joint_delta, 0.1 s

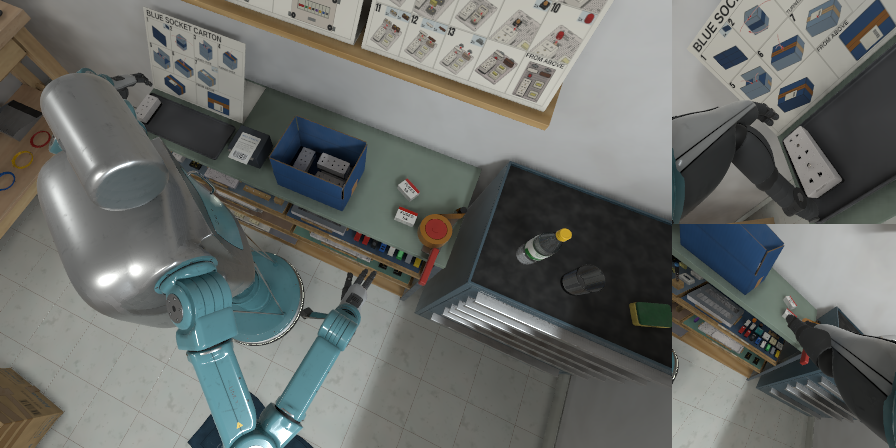R joints -42 63 28 132 63 -57 1, 298 -369 1051, -8 -4 -100, 90 42 -9, 30, tips 56 104 74, 27 144 97, 4 153 102. L joints -41 30 66 71 76 -52 -44, 52 718 933, 0 0 -100, -84 -55 0, 96, tips 13 25 115, 21 -119 116, 4 -119 117. Torso joints 477. Base. Camera 201 -465 2072, 17 29 -94, 84 -54 -1

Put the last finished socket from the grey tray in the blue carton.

R500500500500500500500501t500500500i500500500m500500500 L547503474425508528436500t501500500i500500500m500500500 B500500500
